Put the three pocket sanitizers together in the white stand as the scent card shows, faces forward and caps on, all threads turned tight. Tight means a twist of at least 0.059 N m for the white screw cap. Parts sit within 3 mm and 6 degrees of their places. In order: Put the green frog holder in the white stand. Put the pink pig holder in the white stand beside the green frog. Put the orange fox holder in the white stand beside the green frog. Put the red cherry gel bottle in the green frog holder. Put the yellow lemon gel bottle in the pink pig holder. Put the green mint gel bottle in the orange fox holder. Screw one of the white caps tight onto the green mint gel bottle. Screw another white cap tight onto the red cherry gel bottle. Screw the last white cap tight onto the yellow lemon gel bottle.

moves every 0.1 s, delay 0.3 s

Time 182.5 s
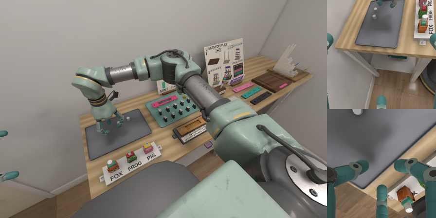C545 R441616341500600500585500447044t500470646i526514646m474516646e511549346 L386592285552557564584479451142t500582647i571459647m429459647e367571179

R494529541501442501500
R496534532501455500500
R498534521501471500500
R500525510501485500500
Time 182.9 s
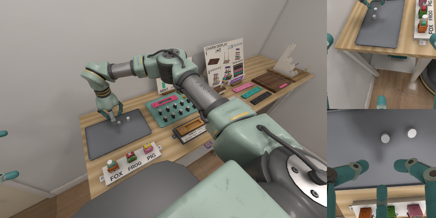C547 R437622352500600500600500505044t500470646i526514646m474516646e506550342 L384592283552557563584479450142t500582647i571459647m429459647e364572177

R501514503
hold
hold
hold
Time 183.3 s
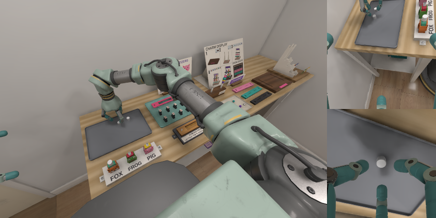C546 R436631360500600500595500532044t500470646i526514646m474516646e503555343 L384591285552557564584479450142t500582647i571459647m429459647e365570179

R501508499t500504500i496498500m503497500
R501517498
R501522498t500504500
R501519499t500504500i496498500m504498500
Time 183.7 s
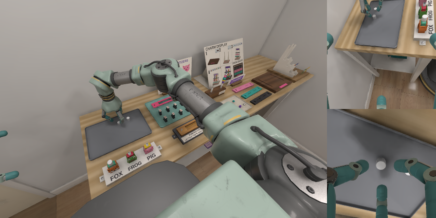C547 R436634358500600500595500532041t500472646i525514646m475515646e503557340 L384592283552557563584479450142t500582647i571459647m429459647e365572177

R502512500t500504500i496498500
Rt500504500i496498500m504498500
Rt500504500i496498500m504498500
R502499499t500504500i496498500
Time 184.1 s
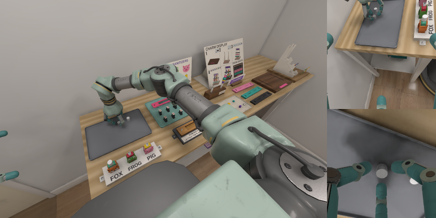C546 R435638359500600500595500532032t500476646i521512646m479512646e502560342 L384591285552557564584479450142t500582647i571459647m429459647e365570179

Rt500504500i496498500m504498500
Rt500504500i496498500m504498500
Rt500504500i496498500m504498500
Rt500504500i496498500m504498500
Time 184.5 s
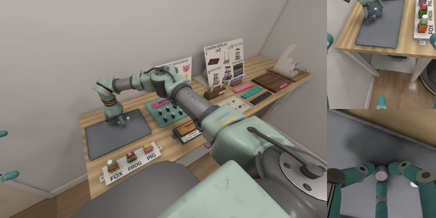C547 R436640357500600500595500532023t500481646i516509646m483510646e502562340 L384592283552557563584479450142t500582647i571459647m429459647e365572177

Rt500504500i496498500m504498500
R502496499500499501500t500499500i499499500m500499500
R503484497500495501500t500504497i493496496m506496496e502494502
R504470494500487500500t500509495i487493492m512492493e505484503
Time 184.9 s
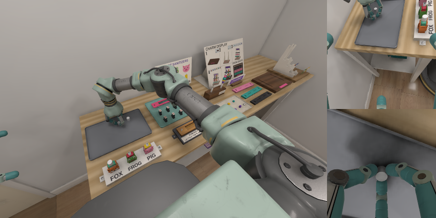C545 R437640360500600500595500533015t500485647i513508647m486509647e504561343 L386592285552557564584479451142t500582647i571459647m429459647e367571179

R508458487500471500500t500513494i484491490m516491491
R512454479500454500500
R517460471500442500500m514492492
R519467467500437500500
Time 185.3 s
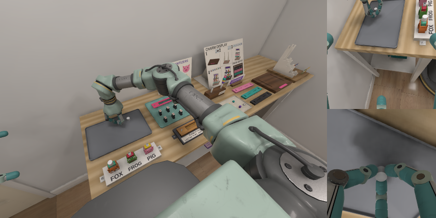C546 R436632358500600500589500545012t500486646i512507646m487507646e504556344 L384592285552557564584479450142t500582647i571459647m429459647e365570179

R521476464500437500500
R522481461499437499500
R523487459500436499500
R523490458500436499500
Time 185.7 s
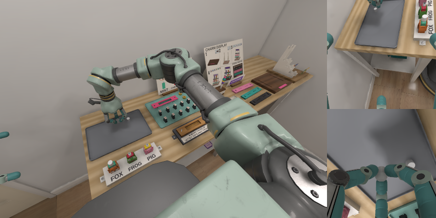C547 R442622346499600501541500591012t500486646i512507646m488508646e512547344 L384594283552557563584479450142t500582647i571459647m429459647e365572177

R523494458500436500500
R524496458499437500500
R524498458499436500500
R524498457500437499500e502492498
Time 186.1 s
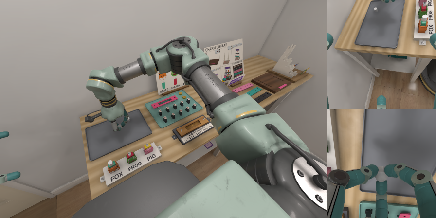C547 R449619332500600501468499595012t500486646i512507646m488508646e516540345 L384594283552557563584479450142t500582647i571459647m429459647e365572177

R525499455500439499500e499492497
R526500454500445500500
R523502459500460500500
R518505468500476500500
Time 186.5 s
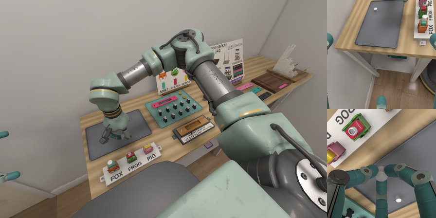C547 R457618317500600500412499548012t500486646i512507646m488508646e518536344 L384594283552557563584479450142t500582647i571459647m429459647e364573178

R511506480
hold
hold
R502499500499500500500
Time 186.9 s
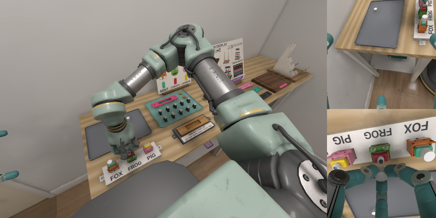C547 R463619305500600501401499513012t500486646i512507646m488508646e517534344 L384592283552557563584479450142t500582647i571459647m429459647e364572178

hold
hold
hold
R501500499
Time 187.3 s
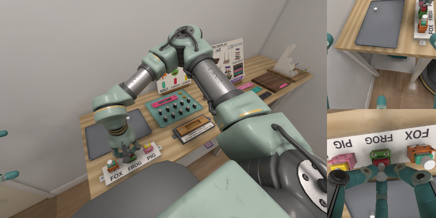C547 R464619305500600500401500513012t500486646i512507646m488508646e517534344 L384592284552557563584479450142t500582647i571459647m429459647e364572178

R501501499
R501503499
R501504500
R501504500
R501504500
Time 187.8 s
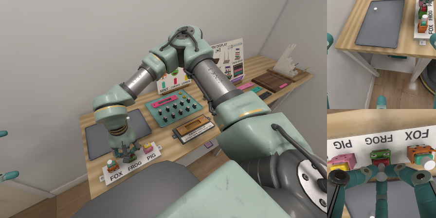C547 R464620305500600500401500513012t500486646i512507646m488508646e517535344 L384592283552557563584479450142t500582647i571459647m429459647e364572178

R502505500
R502505499
R502504499
hold
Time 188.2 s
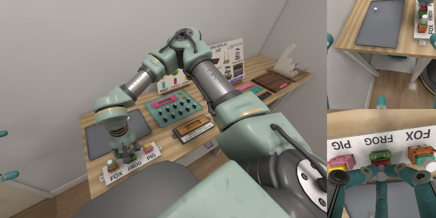C547 R464622305500600500401500513012t500486646i512507646m488508646e516536344 L384592283552557563584479450142t500582647i571459647m429459647e364572178

hold
R501500500500524500500m513490492
R501500500500547500500
R501500500500567500500
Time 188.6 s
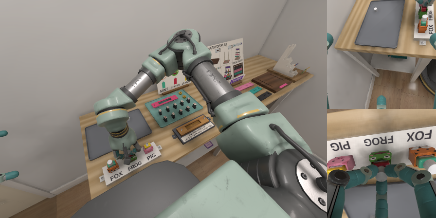C547 R464623305500600500401500513012t500486646i512507646m488508646e516537344 L384592283552557563584479450142t500582647i571459647m429459647e364572178

R501500500500572500500
R501500500500574500500
R501500500500574500500
R501500500500574500500e503526503
